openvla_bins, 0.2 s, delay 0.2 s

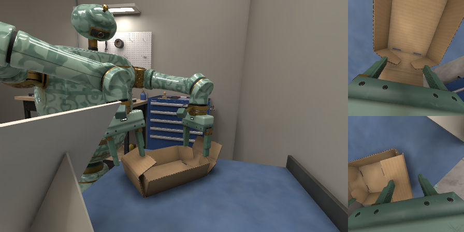R -123 111 493, 17 97 16, -83 23 -51, 63. L 76 110 628, -4 98 20, -55 -19 81, 96. Base. Camera 1160, 4 -98 -19

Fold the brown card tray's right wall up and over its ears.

128 128 128 128 128 128 146 126 130 127 128 129 128 168 128 128 128
